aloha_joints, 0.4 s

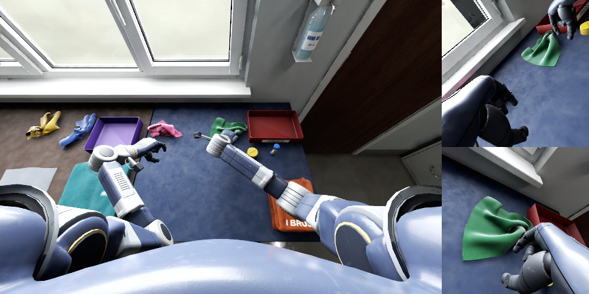R joints 2 25 -55 76 -18 -79 79, 501 -17 96, 6 2 -100, 92 -39 5, 24, tips 15 19 125, 15 74 125, 6 43 75, -10 40 66, -22 39 60. L joints -8 4 45 96 41 -85 -63, 424 274 135, 8 -18 -98, -87 46 -15, 24, tips 15 -20 124, 15 -74 125, 6 -43 75, -10 -40 66, -22 -39 60. Torso joints 693. Base. Head 0 60. Camera 100 0 777, 50 0 -87, 0 -100 0
[-0.134, 0.066, 0.790, 1.683, 0.723, -1.478, -1.093, 0.25, 0.015, -0.020, 0.124, 0.015, -0.074, 0.125, 0.006, -0.043, 0.075, -0.010, -0.040, 0.066, -0.022, -0.039, 0.060, 0.028, 0.429, -0.966, 1.328, -0.323, -1.371, 1.382, 0.25, 0.015, 0.019, 0.125, 0.015, 0.074, 0.125, 0.006, 0.043, 0.075, -0.010, 0.040, 0.066, -0.022, 0.039, 0.060, 0.693, 0.000, 0.000, 0.000, 0.001, 1.051]

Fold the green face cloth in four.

[0.015, 0.295, 0.790, 1.506, 0.561, -1.680, -1.334, 0.26, 0.015, -0.019, 0.124, 0.015, -0.074, 0.125, 0.006, -0.044, 0.074, -0.010, -0.040, 0.066, -0.021, -0.039, 0.060, -0.283, 0.679, -0.854, 0.836, -0.167, -1.306, 1.604, 0.26, 0.015, 0.019, 0.125, 0.016, 0.074, 0.125, 0.007, 0.043, 0.074, -0.010, 0.040, 0.066, -0.021, 0.039, 0.060, 0.693, 0.000, 0.000, 0.000, 0.001, 1.050]
